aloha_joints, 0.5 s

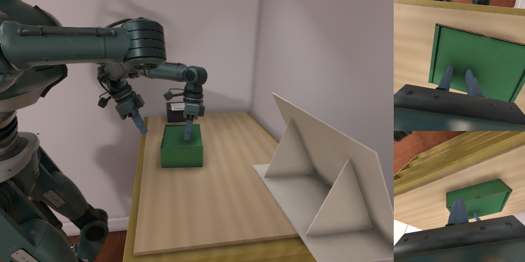R joints 91 2 -109 112 -117 83 -50, 355 43 914, 39 -4 -92, 24 97 6, 0. L joints 68 11 -75 65 78 -92 37, 504 30 880, -17 -9 -98, 22 97 -13, 30. Torso joints 427. Base. Camera 321 -760 1237, 24 89 -39, 96 -27 0
[1.191, 0.196, -1.316, 1.127, 1.358, -1.602, 0.653, 0.27, 1.586, 0.033, -1.910, 1.962, -2.049, 1.454, -0.868, 0.00, 0.427, 0.000, 0.000, 0.000]

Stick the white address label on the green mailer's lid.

[1.264, 0.291, -1.380, 1.283, 1.306, -1.673, 0.715, 0.28, 1.587, 0.033, -1.909, 1.962, -2.049, 1.454, -0.868, 0.32, 0.426, 0.000, 0.000, 0.000]
